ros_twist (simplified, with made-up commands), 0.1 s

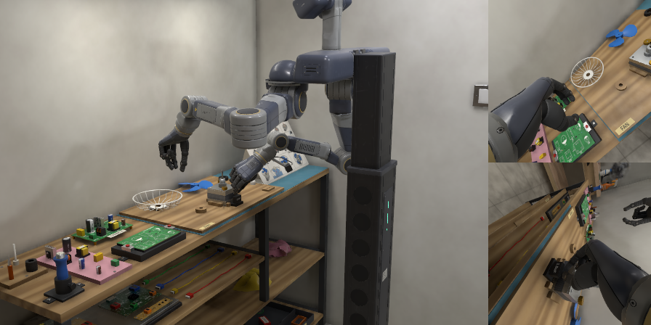R 371 50 888, 58 -1 -82, 1 100 0, 0, tips 15 37 123, 16 57 125, 6 44 74, -10 40 66, -21 39 59. L 410 335 1041, 1 0 -100, -98 22 -1, 27, tips 15 -26 124, 24 -68 125, 6 -68 125, -10 -40 66, -22 -39 60. Base. Camera -680 1646 1476, 52 -82 -24, -84 -53 -2

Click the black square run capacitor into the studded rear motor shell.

right_twist: {linear: {x: 0.000, y: 0.000, z: 0.000}, angular: {x: 0.00, y: 0.00, z: 0.00}}
right_gripper: {position: 0.000}
right_thumb: {thumb_x: 0.025, thumb_y: 0.173, thumb_z: -0.057}
right_index: {index_x: 0.033, index_y: -0.165, index_z: -0.069}
right_middle: {middle_x: -0.005, middle_y: -0.001, middle_z: -0.028}
right_ring: {ring_x: -0.004, ring_y: -0.002, ring_z: -0.027}
right_little: {little_x: -0.003, little_y: 0.001, little_z: -0.023}
left_twist: {linear: {x: 0.000, y: 0.000, z: 0.000}, angular: {x: 0.00, y: 0.00, z: 0.00}}
left_gripper: {position: 0.027}
left_thumb: {thumb_x: 0.000, thumb_y: 0.000, thumb_z: 0.000}
left_index: {index_x: 0.000, index_y: 0.000, index_z: 0.000}
left_middle: {middle_x: 0.000, middle_y: 0.000, middle_z: 0.000}
left_ring: {ring_x: 0.000, ring_y: 0.000, ring_z: 0.000}
left_little: {little_x: 0.000, little_y: 0.000, little_z: 0.000}
cmd_vel: {linear: {x: 0.000, y: 0.000}, angular: {z: 0.00}}
